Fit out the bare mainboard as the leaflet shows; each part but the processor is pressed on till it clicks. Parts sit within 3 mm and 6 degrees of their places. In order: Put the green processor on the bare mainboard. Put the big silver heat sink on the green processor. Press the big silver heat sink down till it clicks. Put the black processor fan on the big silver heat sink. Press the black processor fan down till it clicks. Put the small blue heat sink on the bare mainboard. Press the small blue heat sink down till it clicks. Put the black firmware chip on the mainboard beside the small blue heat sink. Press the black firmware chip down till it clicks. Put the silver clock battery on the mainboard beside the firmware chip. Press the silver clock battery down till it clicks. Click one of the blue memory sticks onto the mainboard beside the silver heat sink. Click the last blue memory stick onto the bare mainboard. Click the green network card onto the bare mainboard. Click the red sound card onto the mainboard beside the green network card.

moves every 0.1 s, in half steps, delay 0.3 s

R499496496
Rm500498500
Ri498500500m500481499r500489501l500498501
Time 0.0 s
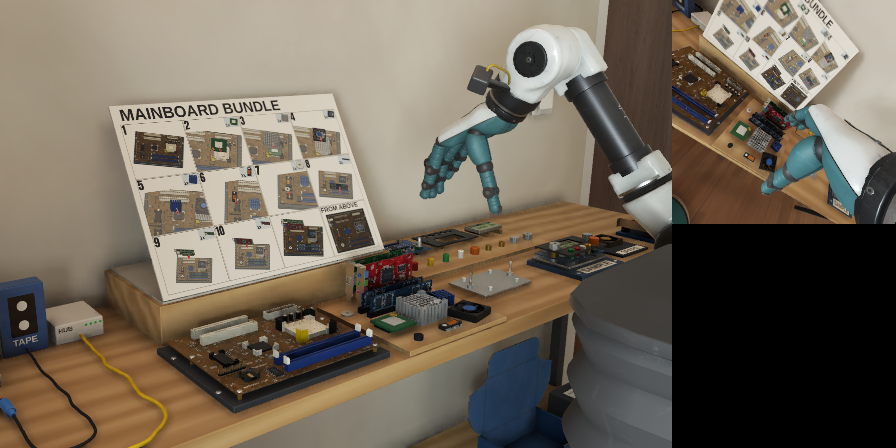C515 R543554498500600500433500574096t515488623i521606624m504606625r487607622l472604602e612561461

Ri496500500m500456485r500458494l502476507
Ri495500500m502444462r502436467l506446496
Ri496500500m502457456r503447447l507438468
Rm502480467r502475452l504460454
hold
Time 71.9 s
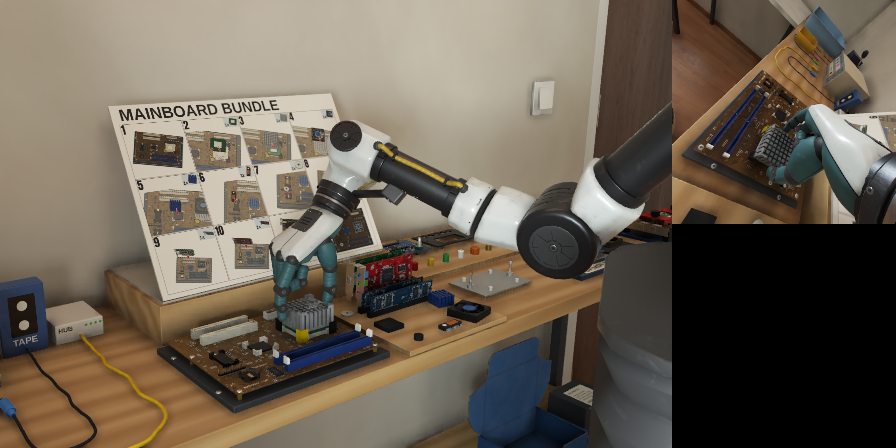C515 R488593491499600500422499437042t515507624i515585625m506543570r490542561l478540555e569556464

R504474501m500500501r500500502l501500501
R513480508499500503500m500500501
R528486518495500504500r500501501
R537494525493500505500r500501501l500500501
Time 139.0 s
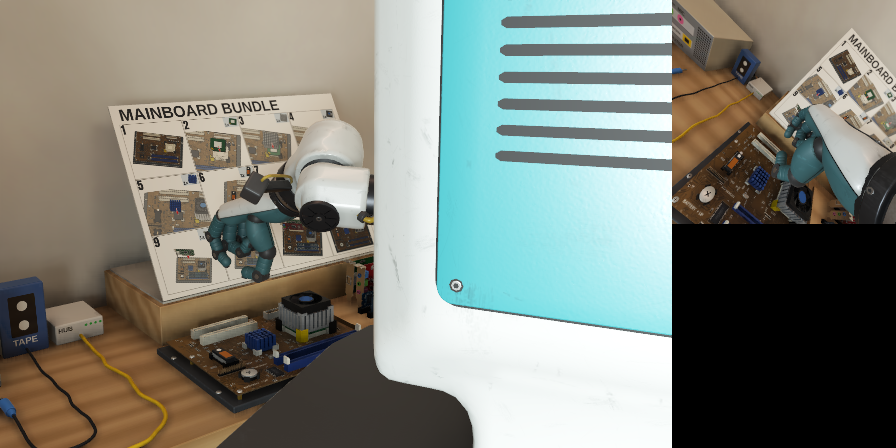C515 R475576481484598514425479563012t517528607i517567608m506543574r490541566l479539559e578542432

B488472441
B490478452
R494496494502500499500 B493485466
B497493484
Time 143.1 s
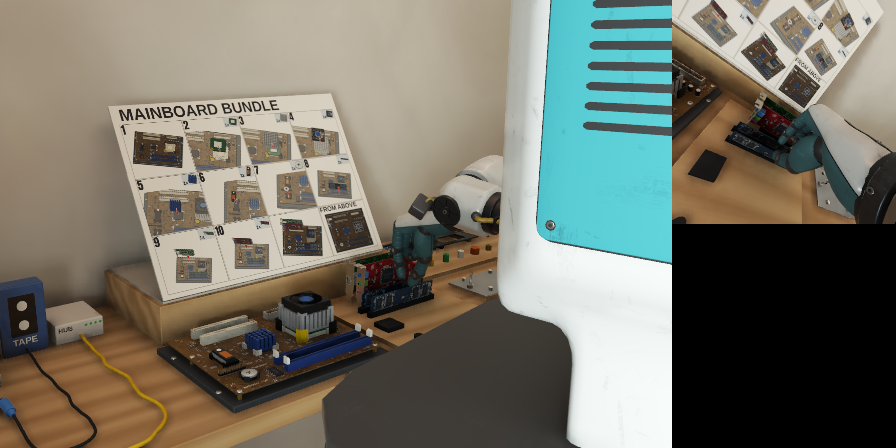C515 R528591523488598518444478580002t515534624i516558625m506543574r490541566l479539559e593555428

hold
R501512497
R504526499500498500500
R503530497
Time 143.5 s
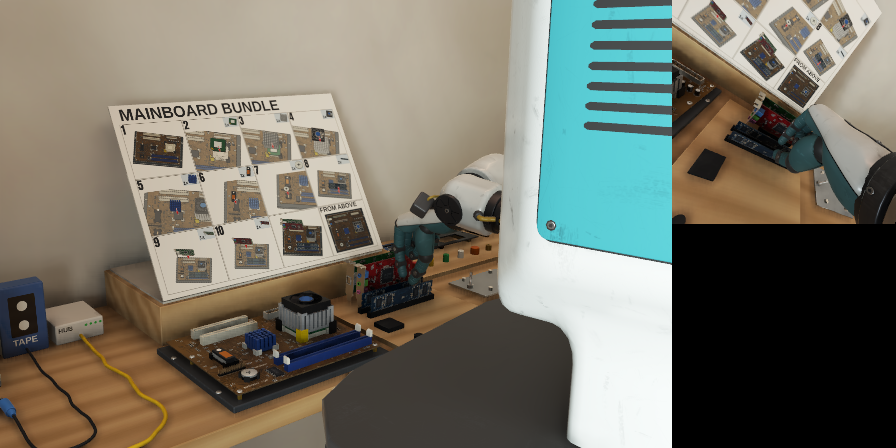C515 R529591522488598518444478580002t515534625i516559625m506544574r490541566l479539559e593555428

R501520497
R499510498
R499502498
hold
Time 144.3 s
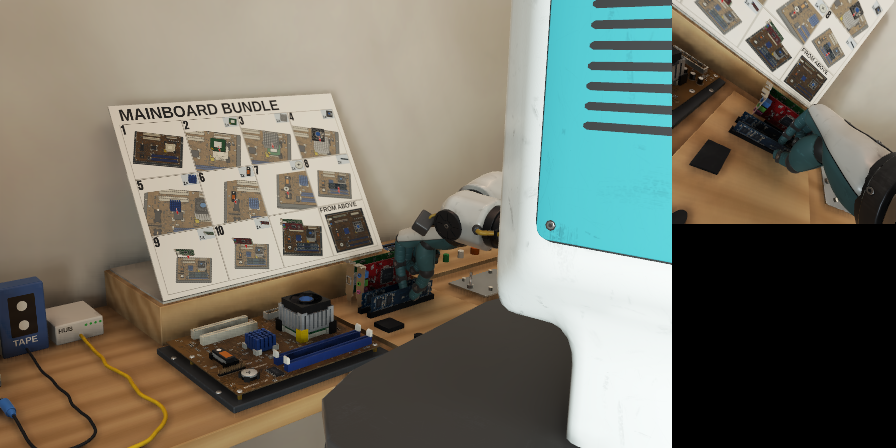C515 R529597522488598518444478580002t515534625i516559625m506544574r490541566l479539559e592557427

Rt500506500i501495500
Rt500505498i500495498l500500499
Rt501506497i501493497m500500497r500500497l500500497
R499490498t501507497i501493497
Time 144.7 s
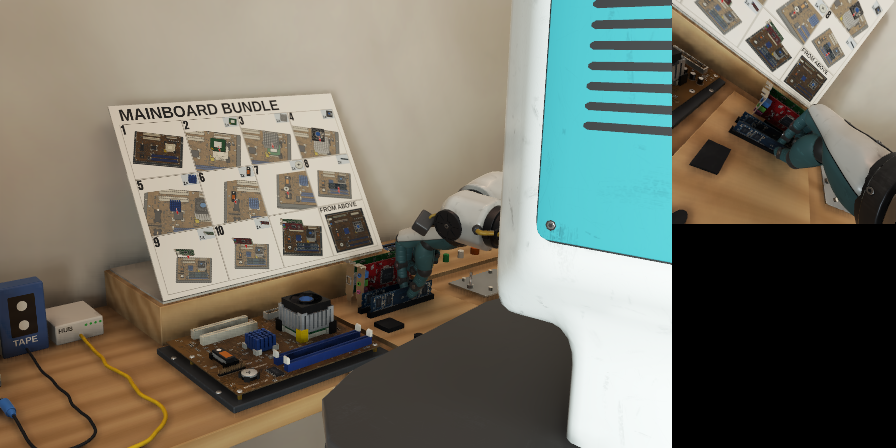C515 R529597522488598518444478580000t515539625i517555626m506544574r490541566l479539559e592557427

R499476498t500508498i501492498m500500497
R498454494m500500497r500500497l501501498
R493434487m500500497l501501498
R478426468
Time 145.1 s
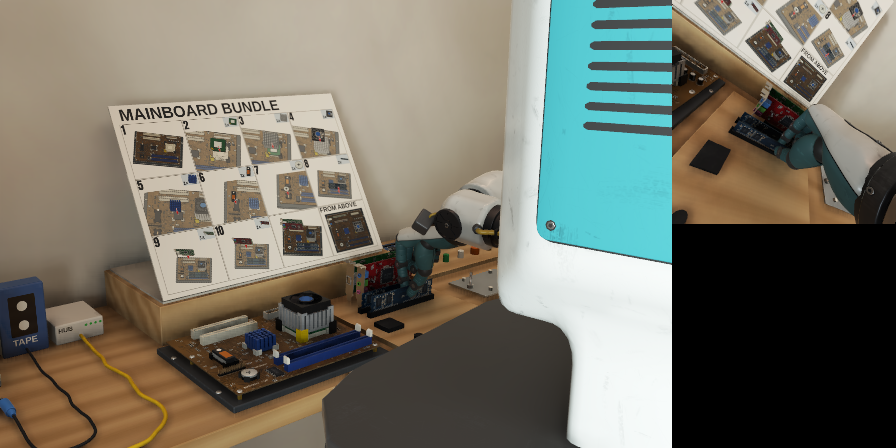C515 R529595523488598518444478580000t515540624i516553626m506544571r490541563l478539557e592556427

R456430437499502496500t501508498m500500497r500501498l500501498
R439448412497504492500
R428466398499504490500
R424482393499502490500
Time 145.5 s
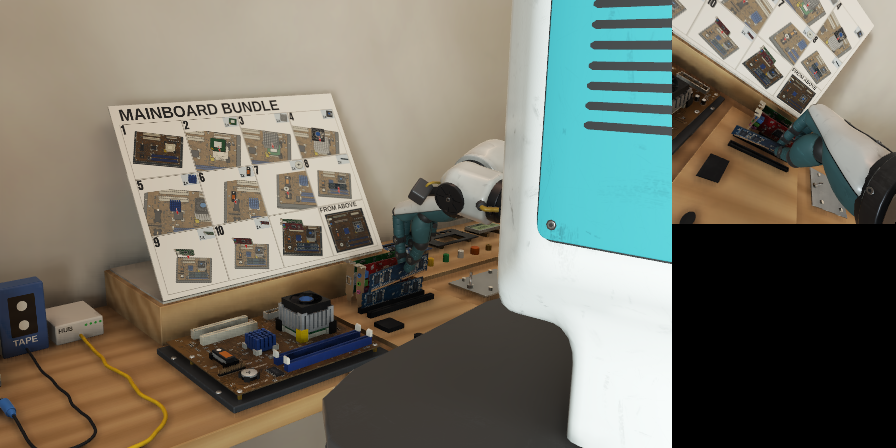C515 R525583516489598518444479580000t515540625i516553626m506544568r490541560l479540555e595555428

R423492392499502492500
R424496395497504492500
R426504395497504491500
R438516410497502492500
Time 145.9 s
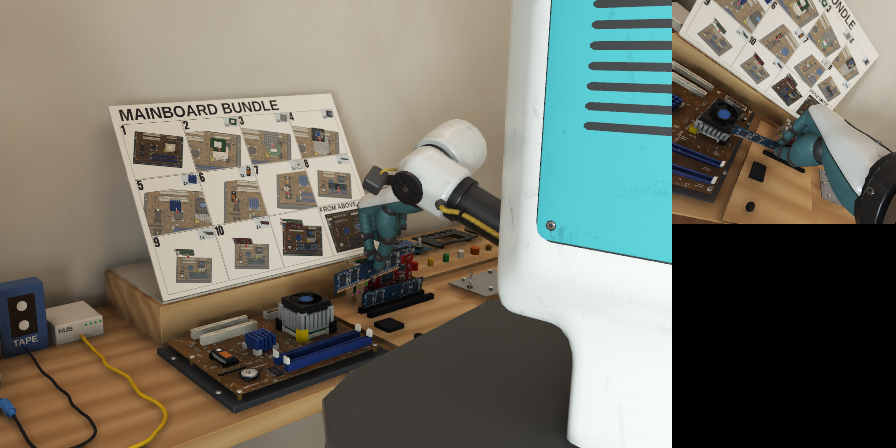C515 R512578498494598517445483581000t515540625i516553626m506544566r490542559l479541554e583564419

R455532433500502494500
R476538462
R489536483499500498500
R498524494
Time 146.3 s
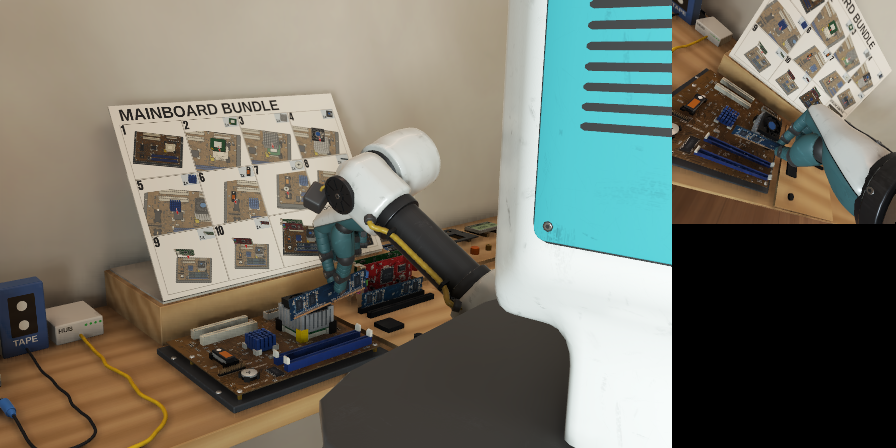C515 R498582478500599516446487583000t515540625i516553626m506544566r490542559l479541554e555573395

R499510498
hold
hold
hold
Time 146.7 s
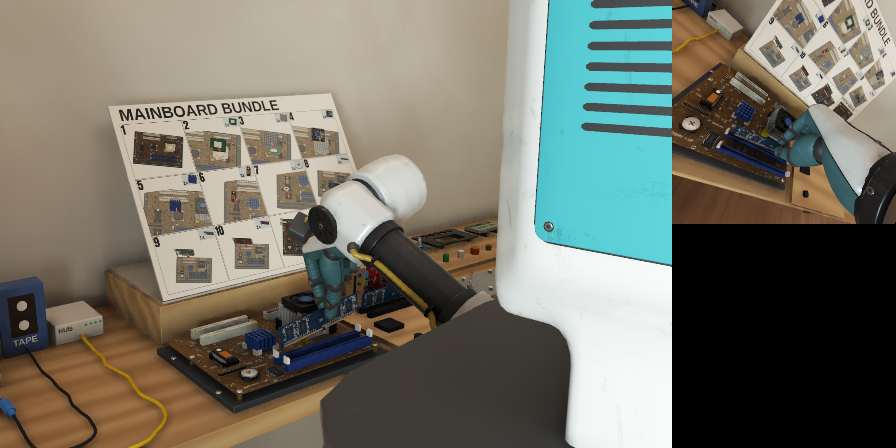C515 R497587476501599516446487583000t515540625i516553626m506544566r490542559l479541554e554574391

R499502498499502498500
R497506497501506496500t502508497
R495508498
R496506499
R498506501
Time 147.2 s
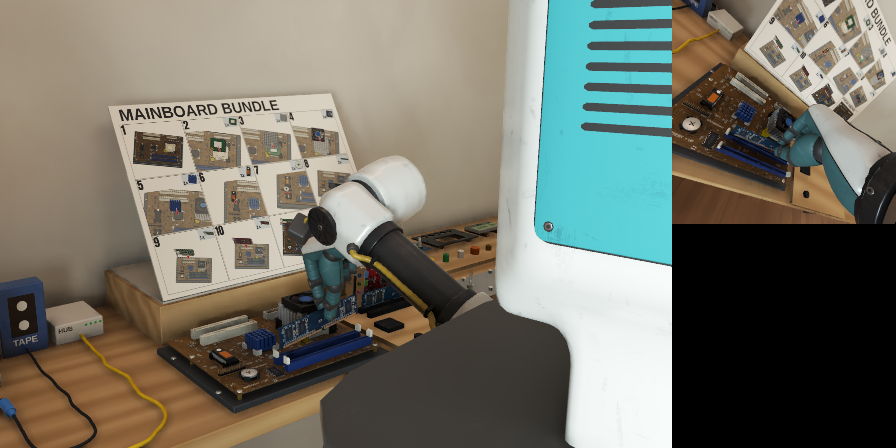C515 R496588476502599515447488584000t515540625i516553626m506544566r490542559l479541554e553573390

R500504500
R499502498
hold
R499498496
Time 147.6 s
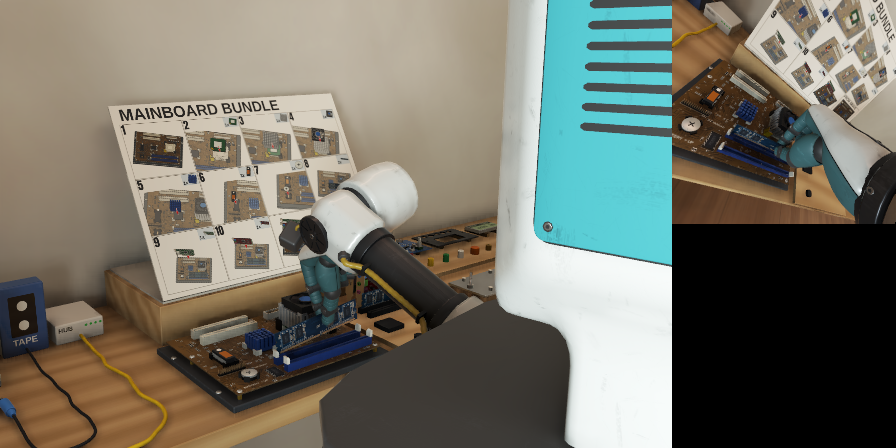C515 R496590476504599516448488585000t515540625i516553626m506544566r490542559l479541554e553573390

hold
hold
hold
hold
R499498496
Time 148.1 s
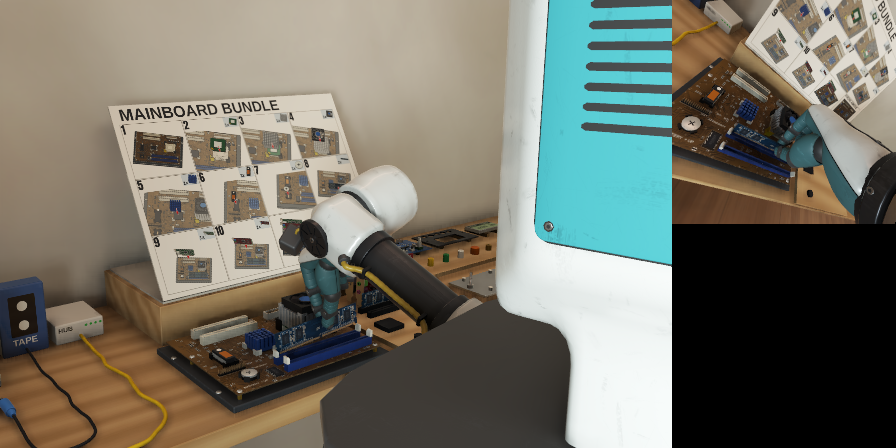C515 R496590476504599516448488585000t515540625i516553626m506544566r490542559l479541554e553573390

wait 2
R499494496
R499490496
R499486498
R499486498
hold
R499494498
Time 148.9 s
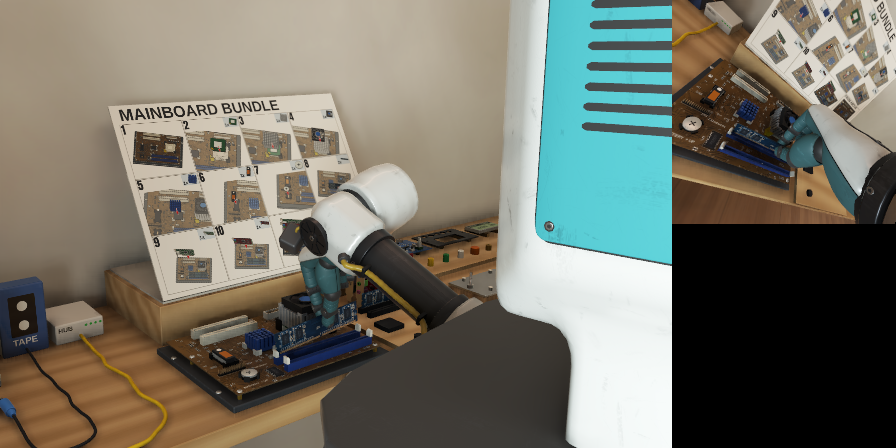C515 R496589476503599516448488585000t515540625i516553626m506544566r490542559l479541554e552573390

hold
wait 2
R504498499499498498500
R506498498501496497500
R504500499
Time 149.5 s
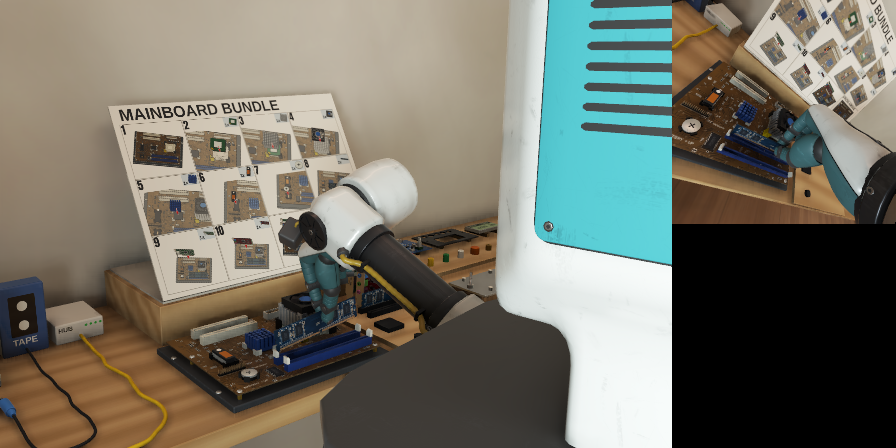C515 R496588476503599516448488584000t515540625i516553626m506544566r490542559l479541554e552573390

R499504498
R497506499
R497504499
R499502498
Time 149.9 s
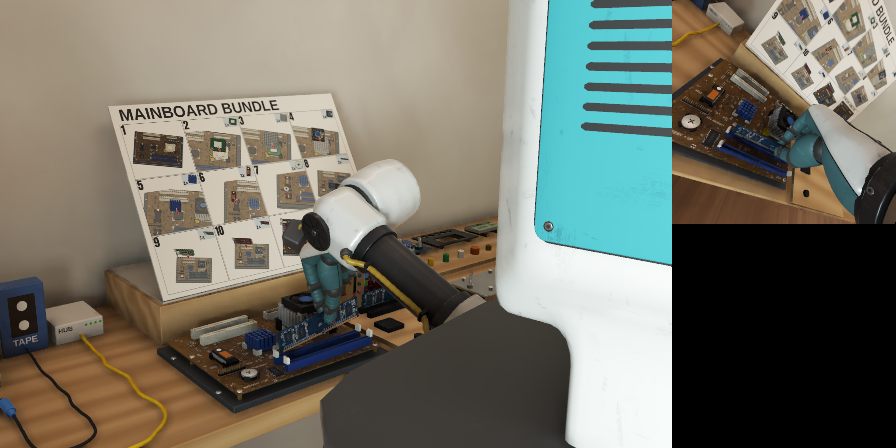C515 R496589476504599516446489584000t515540625i516553626m506544566r490542559l479541554e553573390

hold
hold
hold
R501502497496500506500t503515495i503485495
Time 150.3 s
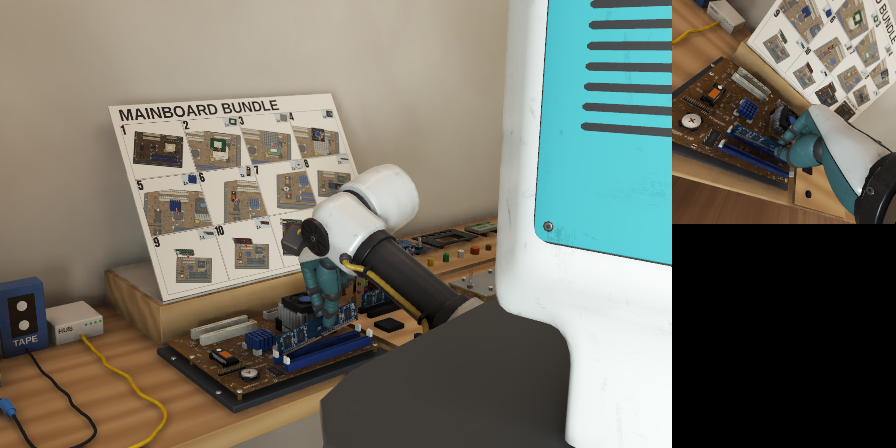C515 R496590476504599516446489584000t515540625i516553626m506544566r490542559l479541554e553573390

R502506499494500513500t504526489i505475488
R504508501490500514500t505533483i507468482m500501499r499501498l500500499
R504512501490500514500i506468481m500501498l500500498
R504516499491500510500t505533483r499501498
R503520497i507468482m500501498r500501498
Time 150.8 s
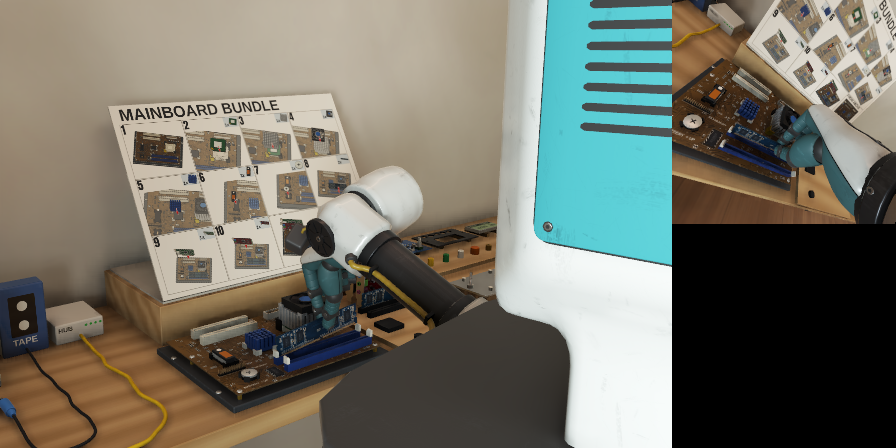C515 R496591476499599514447488584000t516541625i517552626m506544566r490542559l479541554e557574392

R500522494l500501499
R500530494
R500534494
R500534494
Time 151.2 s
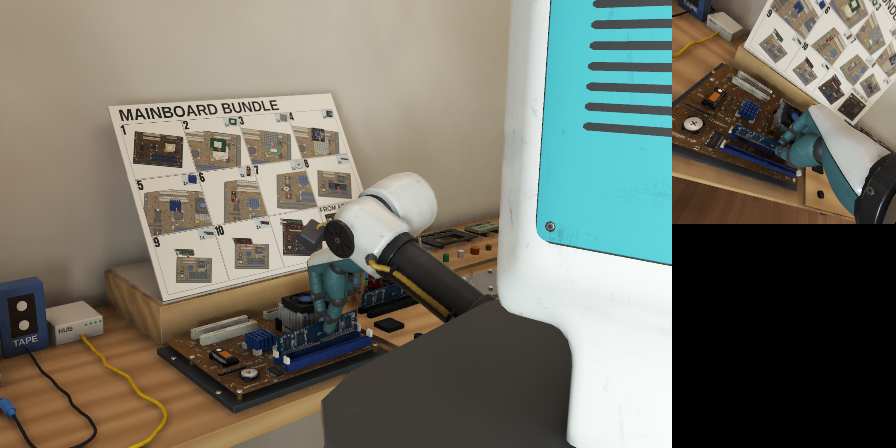C515 R497593476493599509448489584000t515542624i516552626m506545564r490543557l478541552e560574393

R500534494
R500534494495498498500
R500534494
hold
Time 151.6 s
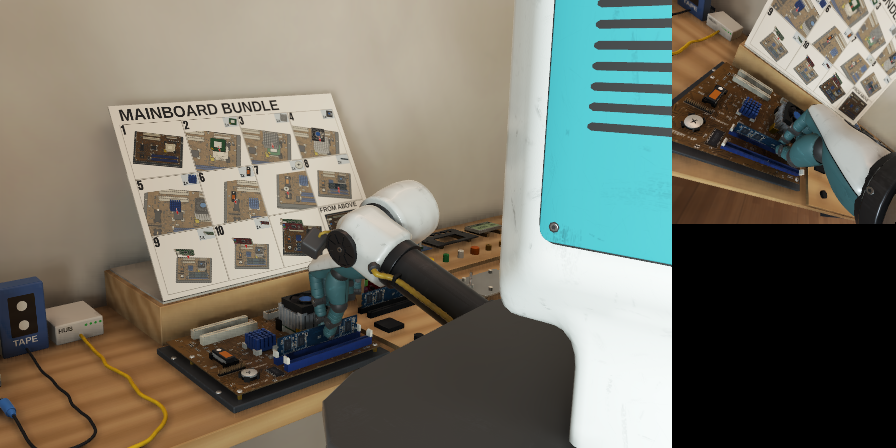C515 R497595476492599511448487584000t514543624i516553626m506545564r490543556l478542551e561574393

hold
R499516496497500499500t502516494i503482493
R499502496500500500500t500499500i500499500
R499500496t500498500i499502500
R497494497t500495500i496503499
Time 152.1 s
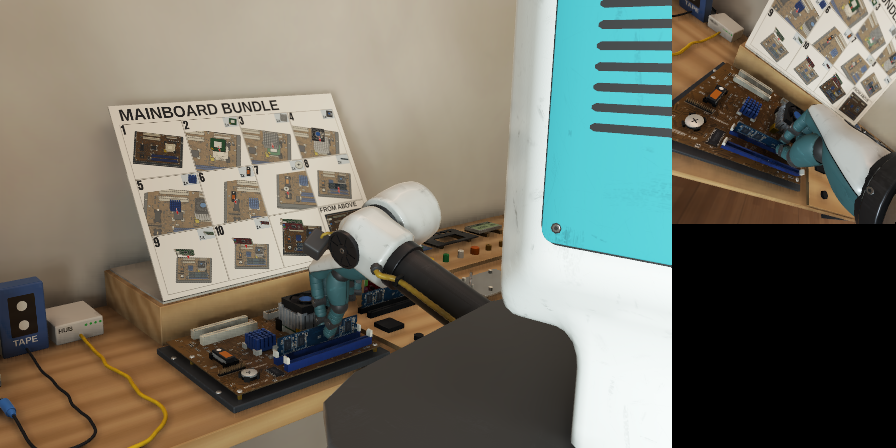C515 R497595476491599510447487584000t514543624i516553626m506545564r490543556l478542551e562574393

R497476499t500493500i498506499m500499503r500499502l500499501
R504454505t501493500i499507498m500498506r500500504l501498505
R520440533503498501500m500498508r500499505l500499503
R538444565505498502500t501498500i500502499r500499503l501498506
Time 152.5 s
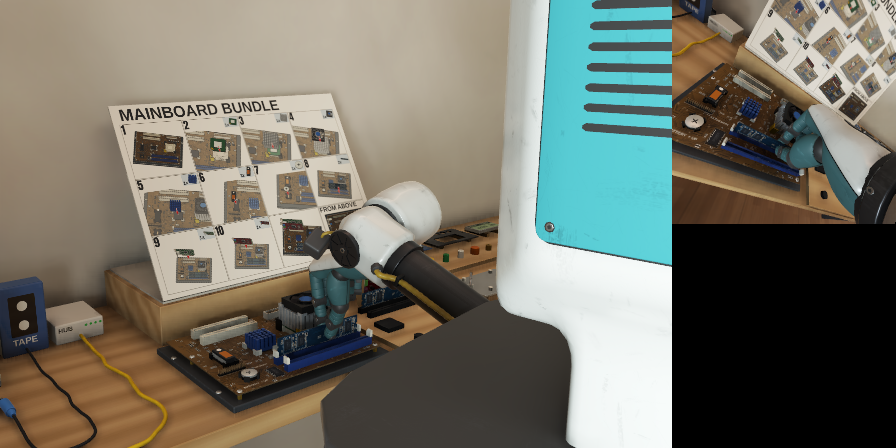C515 R497594476491599510447487584000t514539624i516555626m506545564r490543556l478542551e561575393

R553464589508498504500m500500504r500497504
R558486598508498506500r500498504
R560498602508496506500m500500502l500500502
R560500602510496505500r500500502
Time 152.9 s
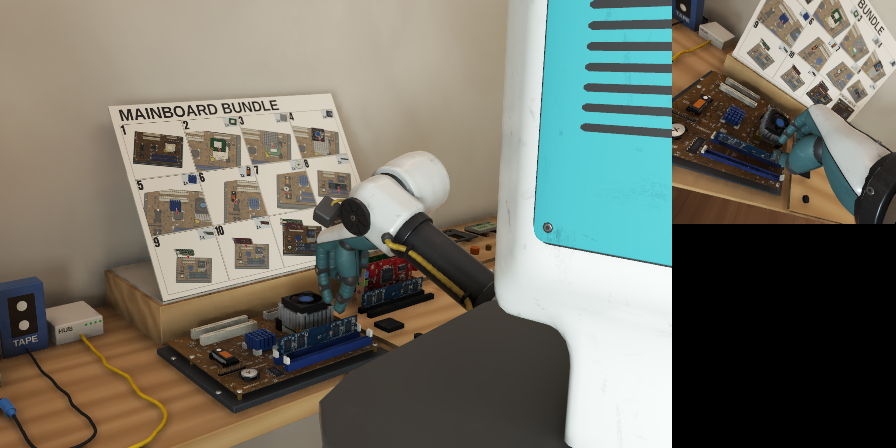C515 R500585483490599512447485583003t515534624i516561625m506543571r490542561l478540555e566573402

R560502604510498505500r500500502l500500501
R559506600510498505500
R554512591510498505500
R547520579510498503500
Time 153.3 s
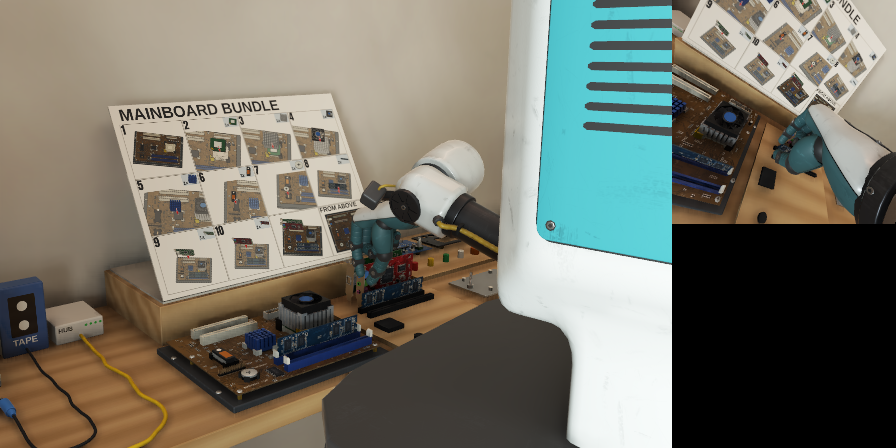C515 R514584507486597518445477581003t515534624i516560625m506543574r490540565l478539559e587562422

R531526551
R515528524503500501500
R504520505503500501500
R499506498
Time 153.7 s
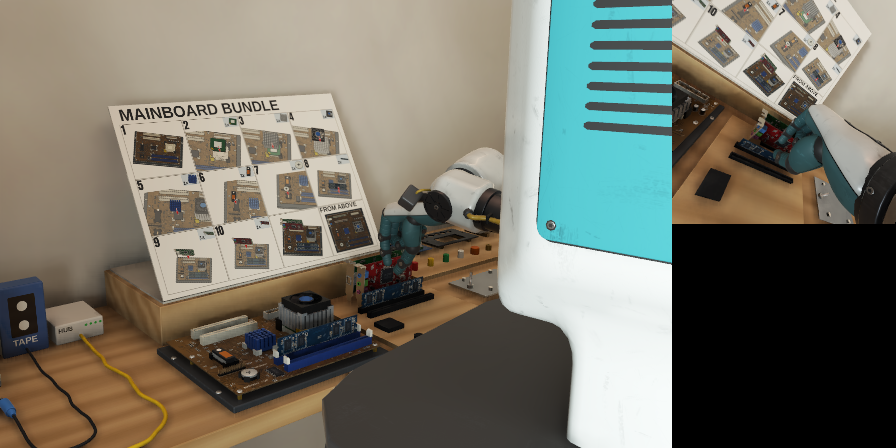C515 R525588525483596523445471578003t515534624i516560625m506543574r490540566l478539559e591556429

hold
hold
hold
hold
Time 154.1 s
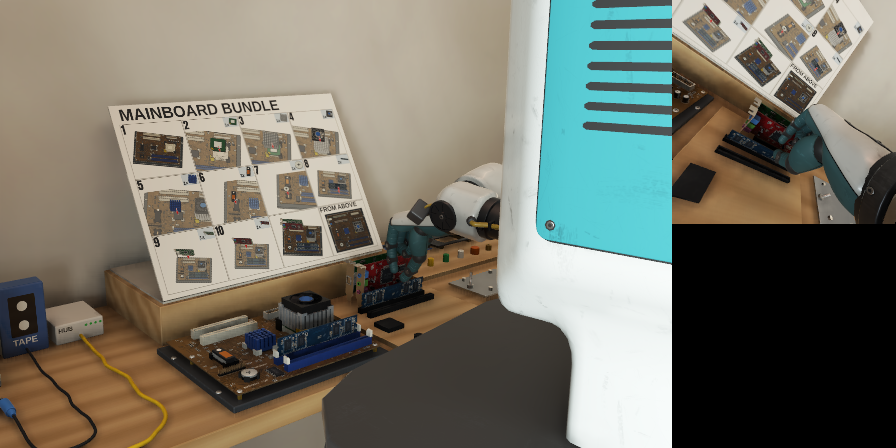C515 R526591527483595524445470578003t515534624i516560625m506543574r490540566l478539559e590556428

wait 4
R499510498
R501522497500502500500
R501526497
R499520498
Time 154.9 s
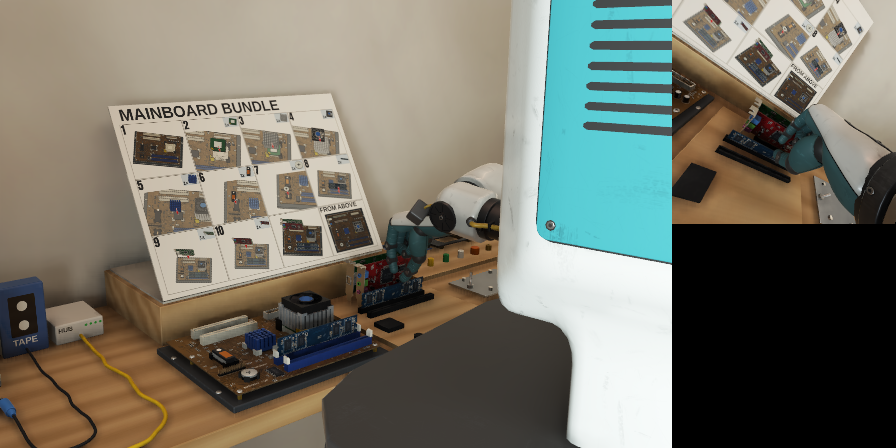C515 R526592527483596524445470578003t515534624i516560625m506543574r490540566l478539559e590557428

R499510498
hold
hold
hold
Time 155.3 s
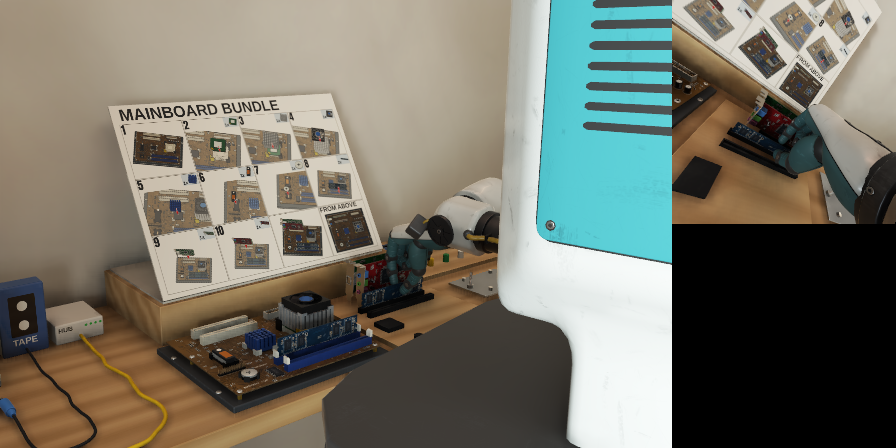C515 R526597527483596524445470578003t515534624i516560625m506543574r490540566l478539559e588558427

hold
Rt500504501i500497501
hold
Rt500504500i500496500
Rt500506500i501494500
Rt500506500i501494500
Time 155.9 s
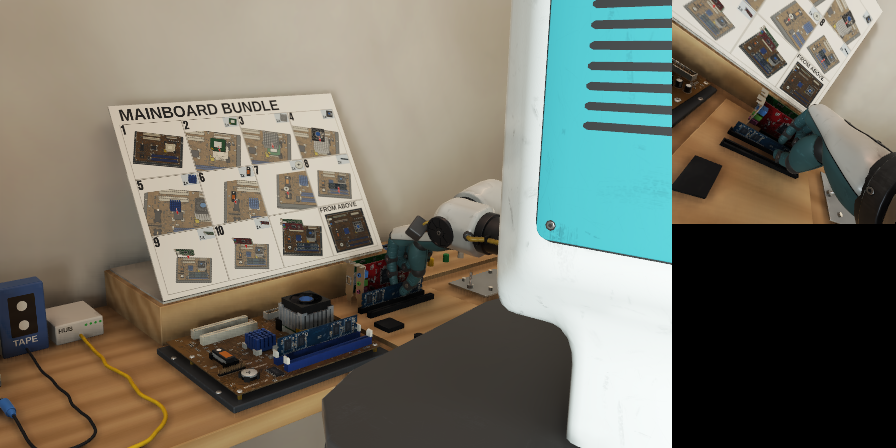C515 R526597527483596524445470578000t515536625i516558626m506543574r490540566l478539559e588558427

Ri501494500
Rt500504498i501494498r500500499
R499498496t501506497i501493497m500500497r500500497l501500497
R499490496i501494498
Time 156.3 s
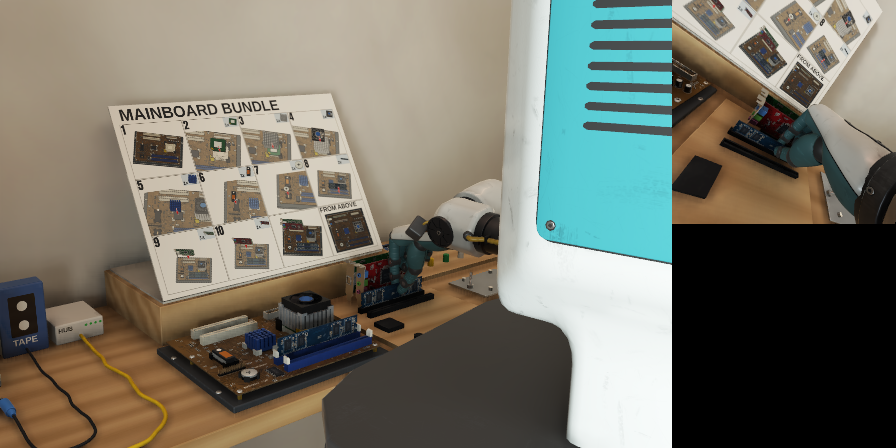C515 R526597527483596524445470578000t515540625i516555627m506543574r490540566l478539559e588558427

R499474498i500495498m500500497r500500497
R499450496t500506498m500500497r500500497l500500498
R497426491
R487416471497500499500i501495498m500500497r500501498l500501498
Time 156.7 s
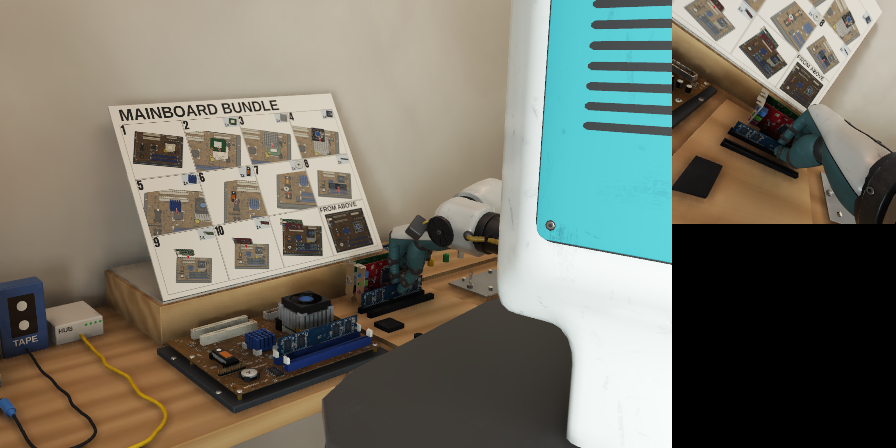C515 R526595527483596524445470578000t515540624i517554626m506543571r490540563l479539557e589558427

R471418436496500495500
R456442405495502491500
R446474385494502489500t501506498m500501498r500501498l500501499
R443500376493504487500
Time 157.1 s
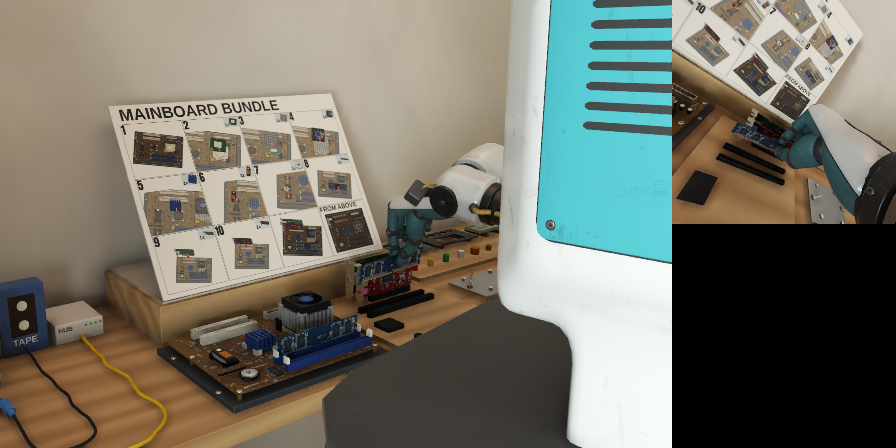C515 R523581521484596523445472579000t515540624i516554625m507543568r490540561l479540555e593555429

R441512377493504487500
R441516377494502489500
R441518377493502487500
R447520387494502489500
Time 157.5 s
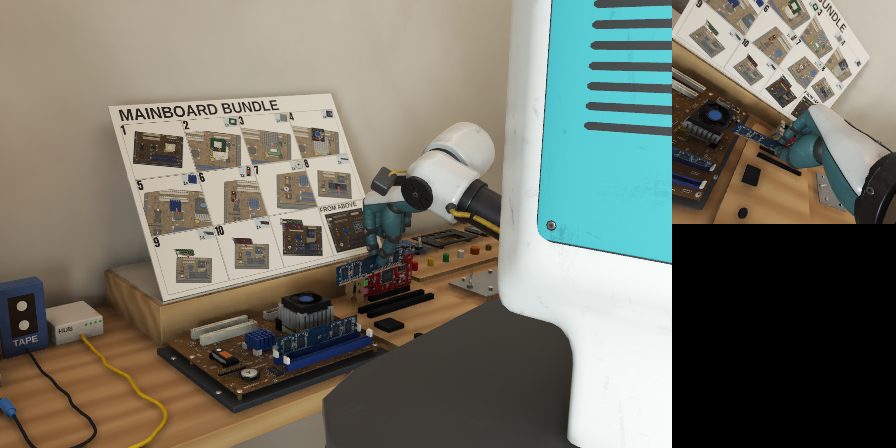C515 R513578497492598520445479581000t515540624i516554625m507544566r490541559l478541554e582566415

R457522409495502491500
R471526438495502493500
R486528467
R493522487
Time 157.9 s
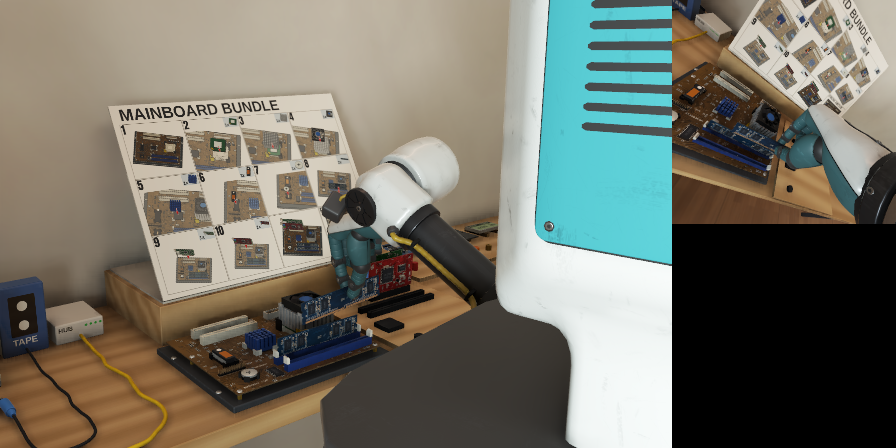C515 R502583475499599517446486583000t515540624i516554625m507544566r490541559l478541554e561574393

hold
R499500496
hold
hold
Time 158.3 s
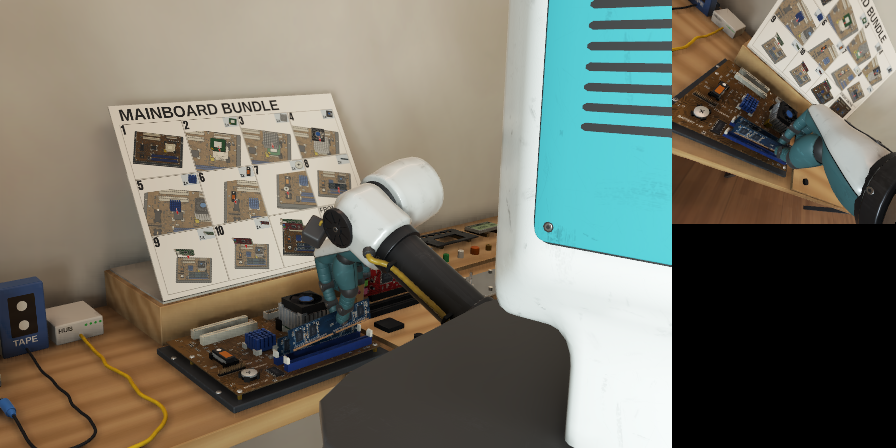C515 R500587471501599515446488583000t515540624i516554625m507544566r490541559l478541554e558575387

R499500496506498498500
R499504496511498496500
R499506496511498496500
R497504497506500498500
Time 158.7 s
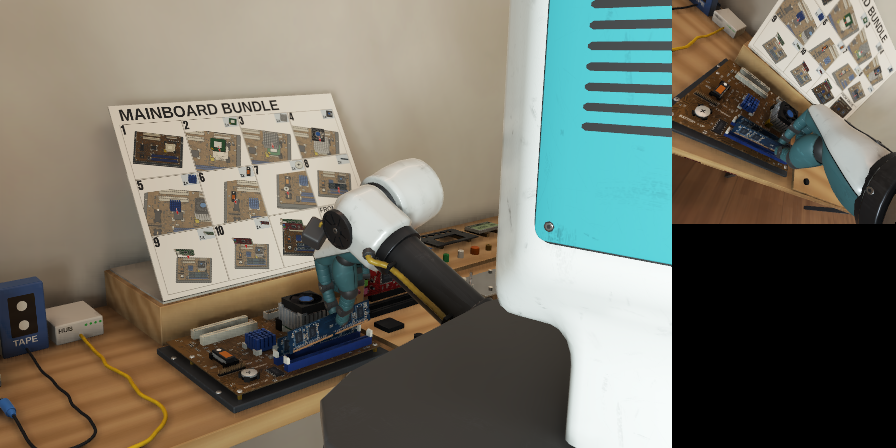C515 R500588471502599516445487583000t515540624i516554625m507544566r490541559l478541554e557575386

R497504497
R497504499
R498504501
R498504501
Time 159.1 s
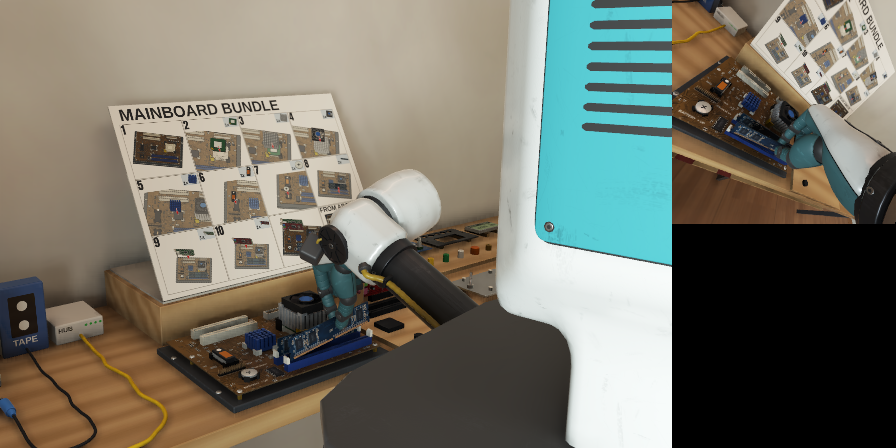C515 R500589471503598521445484582000t515540624i516554625m507544566r490541559l478541554e557575383

R499502498
hold
R499498496
hold
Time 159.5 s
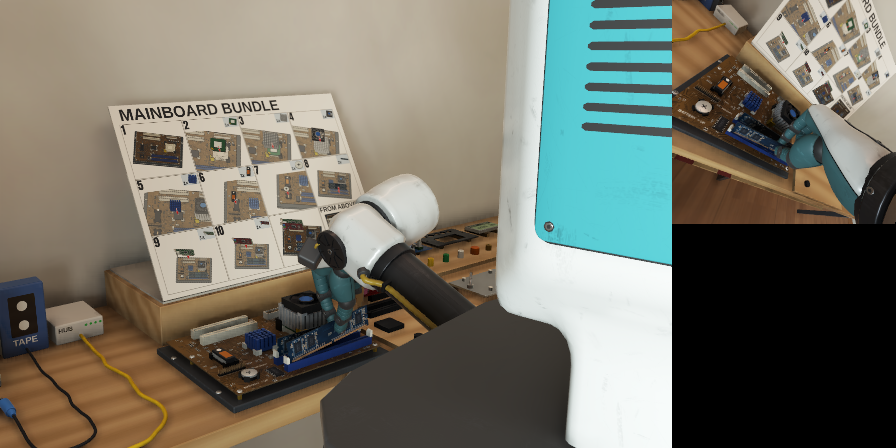C515 R500590471503598521445484582000t515540624i516554625m507544566r490541559l478541554e557575383

R499498498
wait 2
R503502501495500504500t502513495i502488495m500500501
R503506503491498510500t504523490i504478490
R505510502490498512500t505531484i506471484m500500499r499501499l500500499
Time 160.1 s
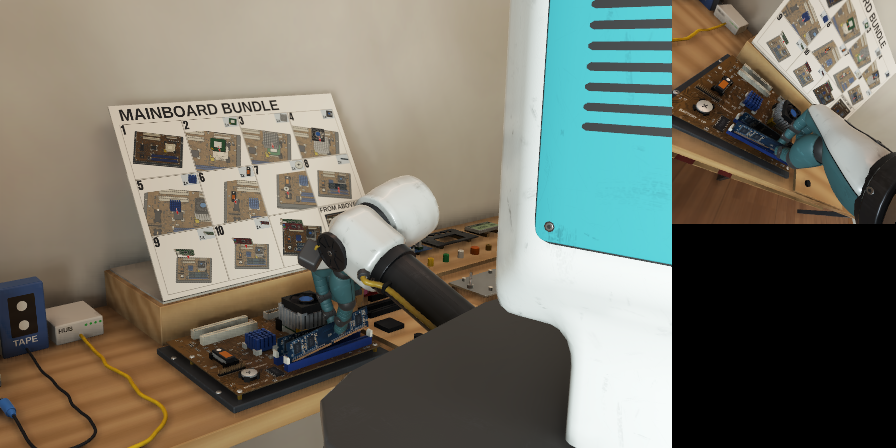C515 R500591471503598521445484582000t515540624i516554625m507544566r490541559l478541554e557575383

R505512502490500512500i506471484m500500497r499501498l500501498
R504516501493500509500
R504522499495500504500t504529485m500501498r500501498
R501524496l500500499
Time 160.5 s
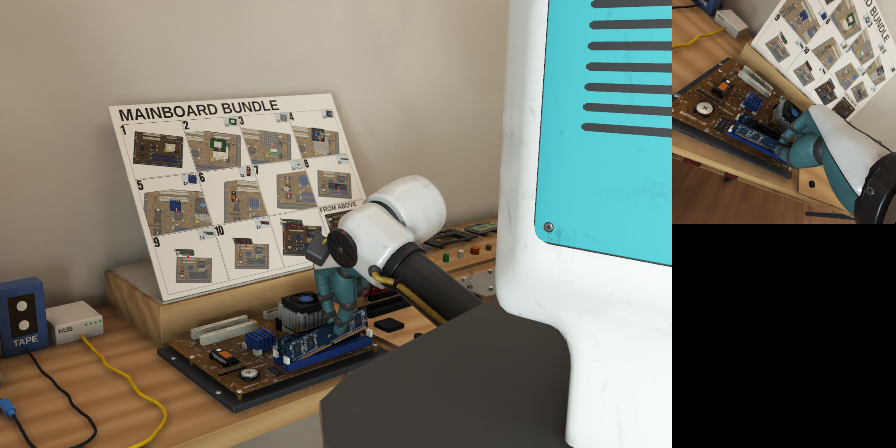C515 R500592471496599516445485582000t516542624i517553625m507544566r490542558l478541553e562575387

R501532496497500499500
R501538496
R502542493t504528485i506470483m500500499
hold
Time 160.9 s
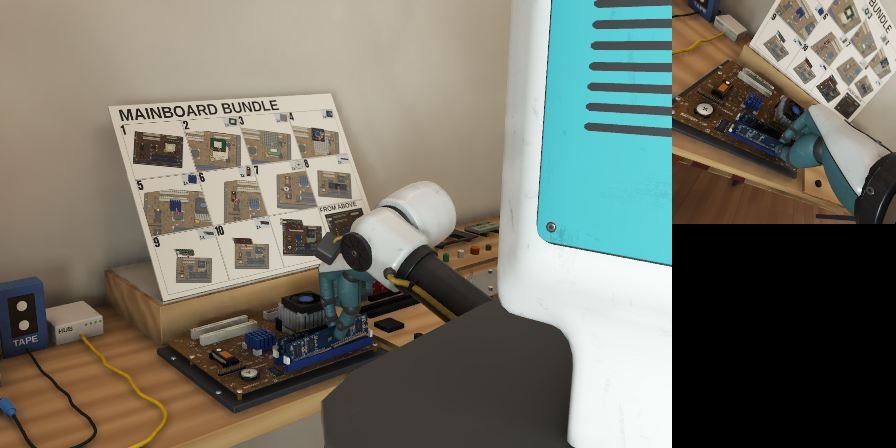C515 R500593471493599514446484583000t515543623i516553625m507545563r490543556l478542551e565576387

R500532494
hold
R499530496
hold
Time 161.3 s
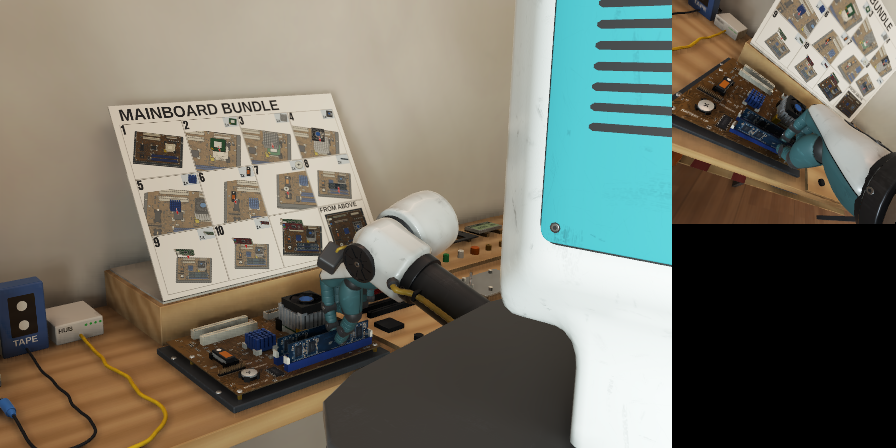C515 R501595471492599515446483583000t514545622i516555626m507545563r490543556l478542551e565576386

R499522496497500497500t502514494i503483493
R499508498497500499500t500499500i500499500
R499500498500500500500t500498500i499502500
R497498499t500495500i499503499
